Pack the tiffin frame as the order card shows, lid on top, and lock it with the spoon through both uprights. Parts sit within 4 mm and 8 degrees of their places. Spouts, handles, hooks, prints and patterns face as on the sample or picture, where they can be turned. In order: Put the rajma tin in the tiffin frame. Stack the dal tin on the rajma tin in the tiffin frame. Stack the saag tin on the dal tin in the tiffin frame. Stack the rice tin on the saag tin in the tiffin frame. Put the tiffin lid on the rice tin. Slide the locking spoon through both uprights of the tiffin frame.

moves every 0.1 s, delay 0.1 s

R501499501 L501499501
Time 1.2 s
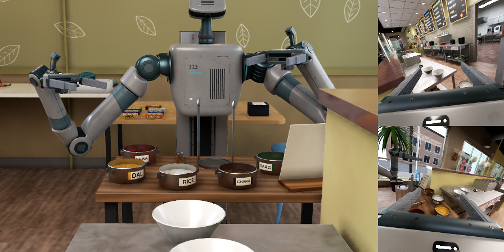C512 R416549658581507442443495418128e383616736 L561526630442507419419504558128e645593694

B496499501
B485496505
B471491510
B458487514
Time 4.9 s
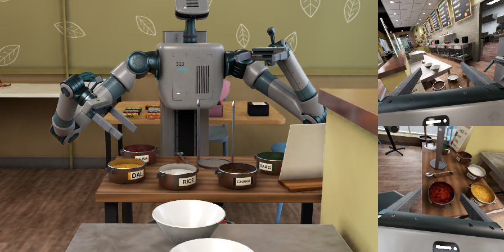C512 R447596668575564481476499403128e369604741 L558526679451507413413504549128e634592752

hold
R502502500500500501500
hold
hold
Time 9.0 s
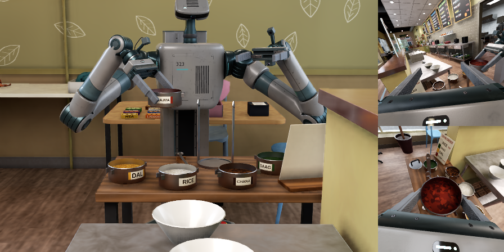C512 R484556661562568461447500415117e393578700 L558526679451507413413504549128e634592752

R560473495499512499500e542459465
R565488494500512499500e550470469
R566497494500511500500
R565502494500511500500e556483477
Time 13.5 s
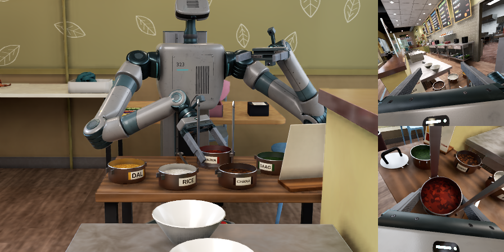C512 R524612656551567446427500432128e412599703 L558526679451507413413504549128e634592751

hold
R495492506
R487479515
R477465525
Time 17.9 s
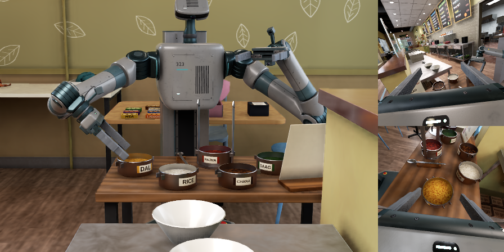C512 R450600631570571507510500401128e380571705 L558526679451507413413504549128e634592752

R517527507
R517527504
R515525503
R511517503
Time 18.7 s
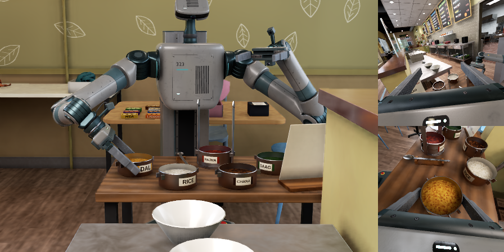C512 R458613633570571508510500401128e381579708 L558526679451507413413504549128e634592752

hold
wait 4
R500498501500500500478
hold
hold
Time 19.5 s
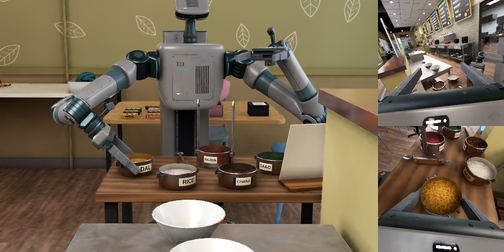C512 R458613633570571508511500401116e381579707 L558526679451507413413504549128e634592752

hold
R502490501500501500500 L502506497501503498500
R506474501500502500500 L504519490503507495500
R517458501499507500500 L507533482506512491500
R529447501499512500500 L509543477508516489500
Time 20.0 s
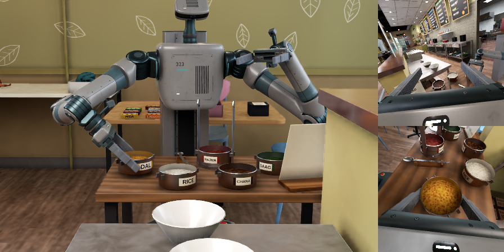C512 R459607633570571506508500400116e381576707 L559532676446513417417506555128e637593755

R540443501499517500500 L512549474509518488500
R545442501500519499500 L512552473509519487500
R547443501500520499500 L513553473509519487500
R547444502500520499500 L513552473509519486500
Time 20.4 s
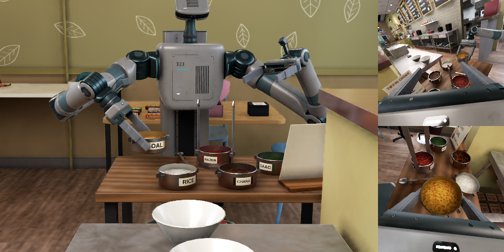C512 R473589633569571491487500401116e380571705 L563549667433530432432510572128e640591760

R547444502500521499500 L513552473509519486500
R547443502500521499500e524481478 L513551473509519486500e488489473
R546444501500521499500 L513552474509519486500e484488468
R546444502500520499500 L513552474509518486500e482486465
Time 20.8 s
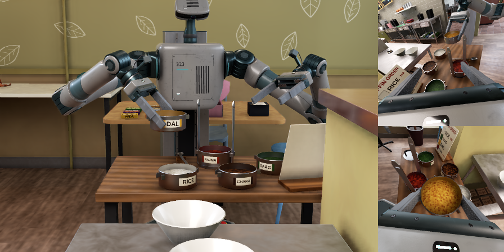C512 R489571634565571474463500407116e387564698 L567566657426547452451511587128e638588752

R546446504500520499500 L514552474509518485500e480482462
R547448509499521499500 L514552474509518485500
R548456518499523499500 L515551474509518485500
R548467529499523499500 L515550475509518486500
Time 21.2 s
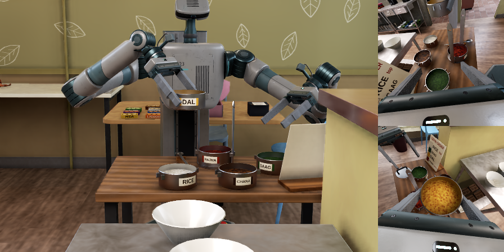C512 R504555636557571459442499419116e400554689 L572584648426563475473507596128e631582740

R546481539500523499500 L514544477508516487500
R543493546500521499500 L512537481507513489500
R536500546500518499500 L508525487505509491500
R529503540500515499500 L505513494
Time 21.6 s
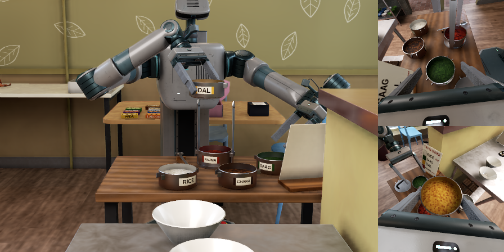C512 R518551647546571447425499434116e413549684 L576597641431572492490501599128e624575730

R519501529500510499500 L502504498
R510500517500506499500
hold
hold
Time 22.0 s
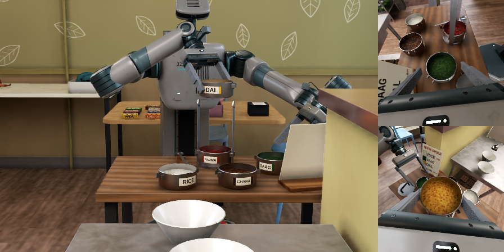C512 R524552656540570441417500444116e426547681 L577599640433574495492500600128e621572726

hold
R499498501
R499498501500500500500
hold
L499498502
hold
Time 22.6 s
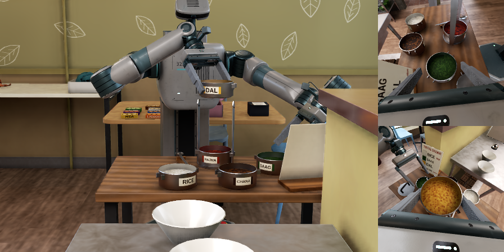C512 R524552656540571442417500444116e426547681 L577599640433574495492500600128e621572726

L498498503
hold
L499498502
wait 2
R499504502 L494508501
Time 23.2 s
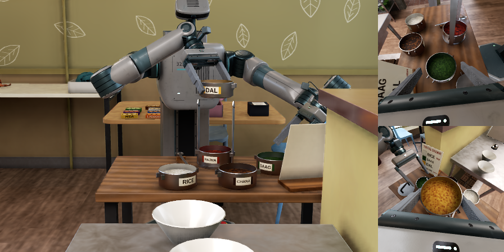C512 R524552656540571441417500444116e426547681 L577599640433574495492500600128e621572726

R499511502 L488518500
R499519502 L484527500
R499523501 L483528499
R499527501 L484527500
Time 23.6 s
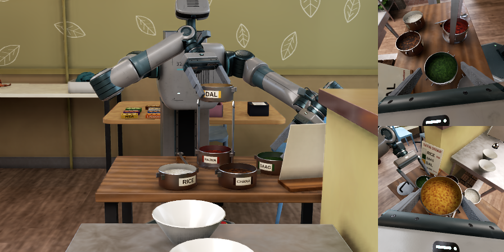C512 R524558656540571441417500444116e425551682 L573606640433574495492500600128e619576727

R499531502 L486523500
R499536502 L490516501
R499542502
R499549502
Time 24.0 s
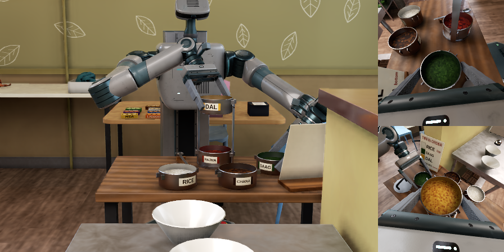C512 R524570656540571441417500444116e422559683 L569613640433574495492500600128e618579727

R499554501
R499557502
R499554502
R499544502
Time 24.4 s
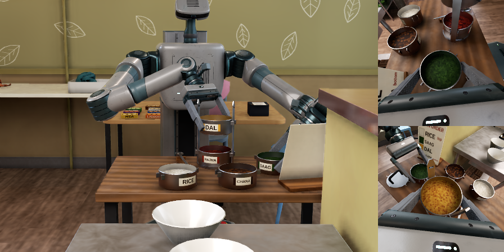C512 R524589656540571441417500444116e419572688 L569613640433574495492500600128e618580727

R499533502
R499523501
R499517502
R499509501
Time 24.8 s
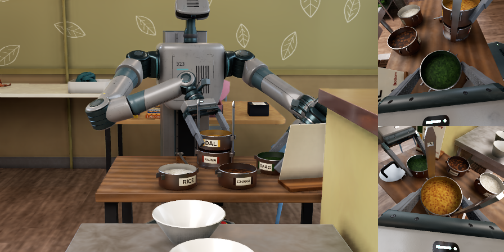C512 R524599656540571441417500444116e417579690 L569613640433574495492500600128e618580727

hold
hold
hold
R500500501500500500512 L499499501500500500477
hold
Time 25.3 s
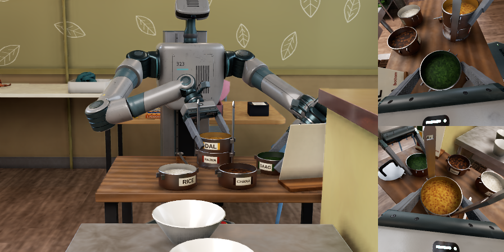C512 R524600656540570441417500444116e417580691 L569613640433574495492500600128e618579727

hold
hold
R498497502 L499496501
R492485511 L498481501
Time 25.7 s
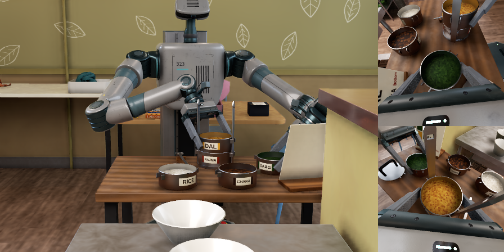C512 R524600656540571442417500444128e417580691 L569613640433574495492500600117e618580727

R485471521e493483495 L496463502499499500500
R479457532e492474493 L493442503499497500500
R474450538 L489431505499495500500
R470447539 L487426506500493500500e502477492
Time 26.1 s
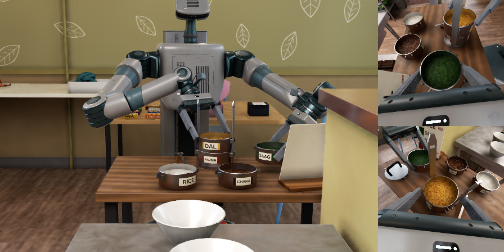C512 R519589665540570441417500444128e415573689 L567598640434575493489500599117e620574726

R464449532501499501500e477460495 L485425506500492501500
R456462513501494501500e451466508 L485426506500492501500
R449477491501487502500e425476525 L484426506500493501500
R446493471501482502500 L482426507500493500500
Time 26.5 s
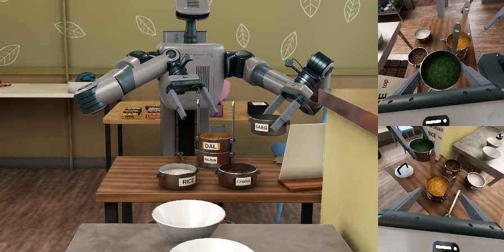C512 R506576670543571444421500439128e401562690 L563574642434574486480500598117e621566723

R448501459501480501500 L477429509500492500500
R454508450501480501500 L467439513500491500500
R462513445501480501500 L456452518500491501500
R472517441500480501500 L445471523500492501500
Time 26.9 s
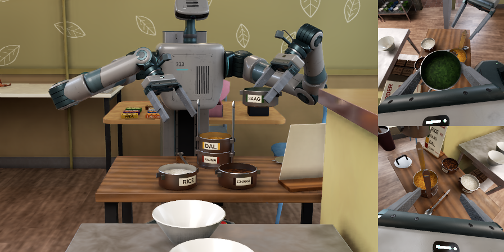C512 R491577657552573455435500424128e382561701 L555555644436575481471500596117e620558721

R481521439500481501500 L438488526500492501500
R489524437500481501500 L436499527500493501500
R497526437500482501500 L437503527500493501500
R501527437500482501500 L447503523500494501500e478511490
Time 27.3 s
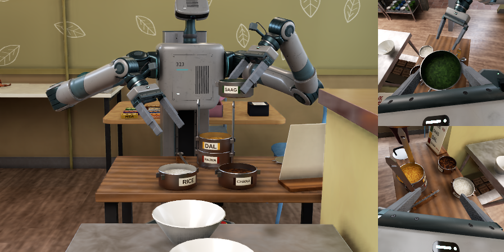C512 R485585634561574471456500410128e380564702 L532551653439575474461500592117e614559717

R504527438499482502500 L458502519500496501500
R504526441499483502500 L475500513
R504525445499484502500 L488499507500499500500
R504521453500487502500
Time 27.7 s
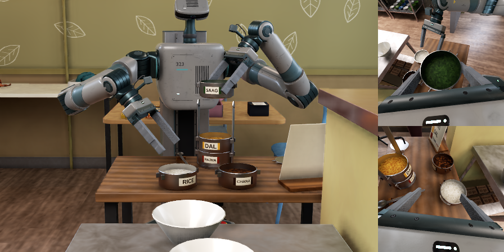C512 R485593615565574482473500404128e392565696 L521552657439574472458500591117e609561715

R504517461500489502500 L500498502
R504512475499492502500
R503506488
hold
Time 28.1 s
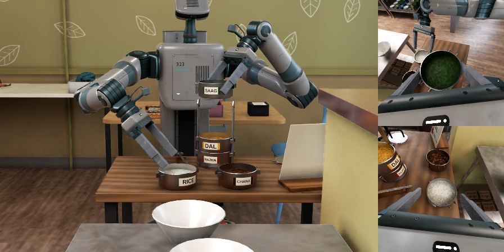C512 R486599602566575491485501401128e409562688 L521552657440575472457500590117e609560715

hold
hold
hold
hold
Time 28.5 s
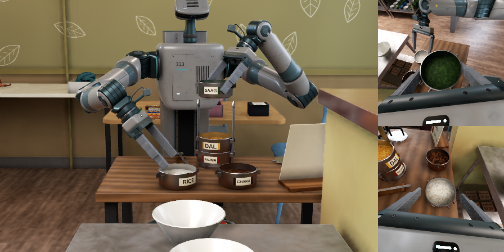C512 R486599602565575490486500401128e411562687 L520552658440575472457500590117e609560715

hold
R501498502 L501498502
L502499502
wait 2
R501499502 L501498501
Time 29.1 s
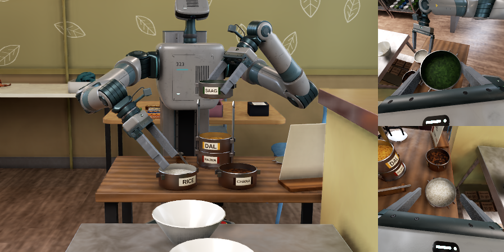C512 R486599602565575490486500401128e411562687 L521553658440575472457500590117e609561715

hold
hold
R505508501 L500504501500500501500
R510518500 L500511501
R515526500 L501518501
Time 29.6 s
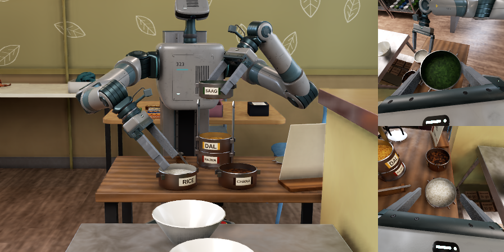C512 R488602602565575490486500401128e412563687 L521554657440574472457500590117e609562715

R516528499 L501522501
R515526499 L501526502
R513524500 L500530502
R509515500 L501535502
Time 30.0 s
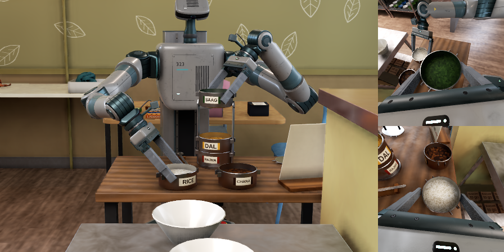C512 R493611601565575491486500401128e416567687 L521563657439574472457500590117e611568718

R505507501500500500500 L500540502
L501544501
L500545501
L500538501
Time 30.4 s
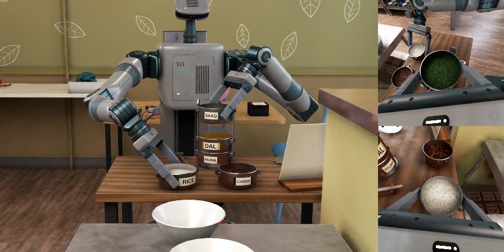C512 R494613601565575491486500401128e418568686 L521578657439574472457500590117e612578722

L500530502
L500521502e498517507
L501515502
L500508501
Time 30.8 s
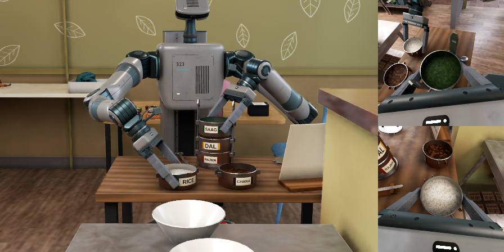C512 R494613601565575491486500401128e418568686 L521587657439574472457500590117e612584725

hold
L500499501
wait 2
R500499501500500500477 L500499501500500500511
hold
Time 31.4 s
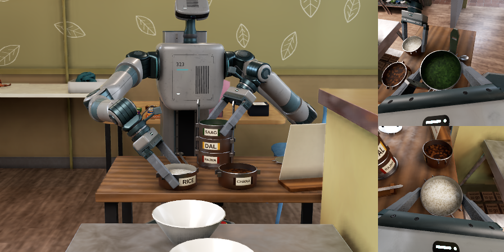C512 R494613601565575491486500401128e418568686 L521588657439574472457500590117e612585726

hold
hold
hold
hold
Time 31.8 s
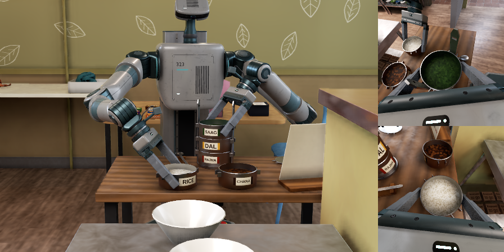C512 R494613601565575491486500401117e418568686 L521588657439574472457500590128e612585726

hold
hold
R502489504500501500500 L506492504
R504473507500503500500 L515480508
R508455513500507500500 L526465513
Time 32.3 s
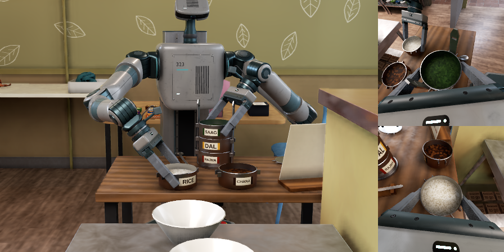C512 R494611601565575490485500401117e417567687 L522586658439574472457500590128e613584726

R513442522499512500500 L534453517
R517437530500517499500 L539448520
R520437535500519499500 L542447520
R520438536500520499500 L541457518501497500500
